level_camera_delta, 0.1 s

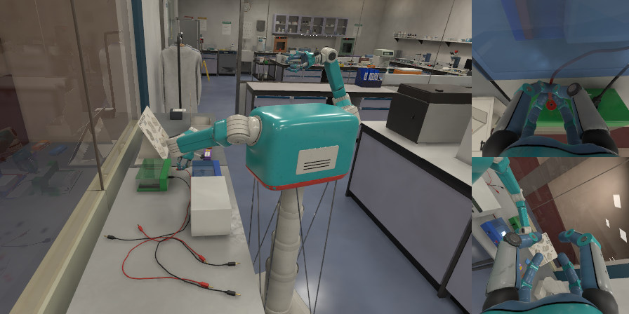R 278 162 1527, -94 21 -25, -31 -32 90, 39, tips 0 -27 123, 26 0 123, 0 26 123, -26 0 123. L -272 754 1492, -33 94 -3, 73 24 -64, 7, tips 0 7 121, 8 0 122, 0 -14 123, -13 0 123. Base. Camera 813, 2 41 91, 100 -5 0

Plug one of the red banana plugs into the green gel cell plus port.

R500500500500500500501t500500500i501500500m500501500r499500500 L499499500500500500493t500487491i478500484m500525484r525500484 B500500500
